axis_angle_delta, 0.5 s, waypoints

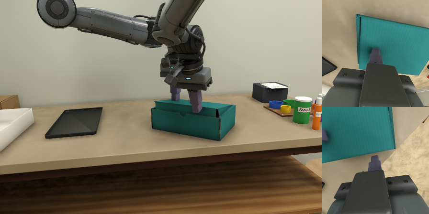R 176 -72 107, 29 -3 -96, -8 -100 0, 0. L 279 47 105, 0 0 -100, -8 -100 0, 0. Base. Camera -501 -320 317, 84 46 -28, 47 -88 -4

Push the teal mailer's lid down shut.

right position: -0.7 -8.7 6.5; rotation: -0.09 -1.00 0.01 7.6; gripper: 0.0
left position: -0.1 0.0 -2.1; rotation: 0.91 0.40 0.14 0.1; gripper: 0.0
base: 0.0 0.0 0.0
